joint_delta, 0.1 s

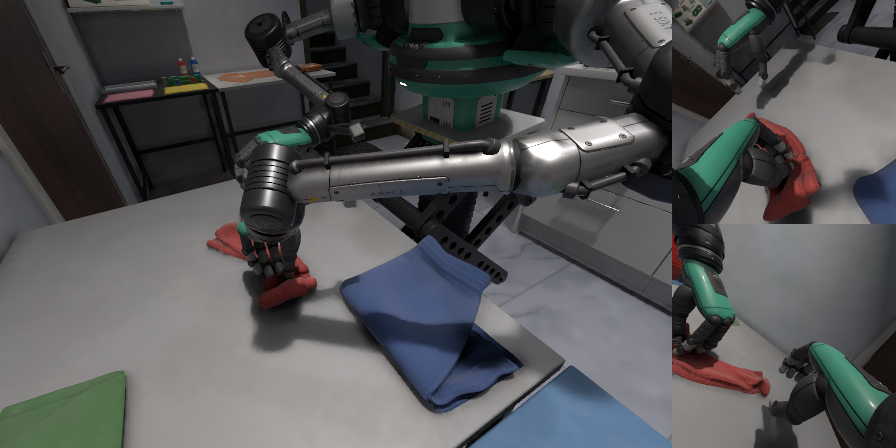R joints 85 34 -116 128 -12 -88 109, 449 -15 223, 57 8 -82, 81 11 58, 40, tips 15 19 124, 21 74 125, 4 74 125, -13 75 122, -27 77 110. L joints 68 54 -76 94 106 -62 -66, 464 156 162, 0 0 -100, 7 100 0, 0, tips 15 -38 125, 21 -53 126, 4 -52 125, -13 -47 121, -28 -49 109. Torso joints 245. Base. Camera 540 515 487, -34 -75 -57, -89 45 -5

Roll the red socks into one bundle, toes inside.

R500500500500500500500499t500500500i500500500m500501500r500500500l500500500 L500499500499500499500500t504467483i498520491m501509495r500500500l500499500 B500500500
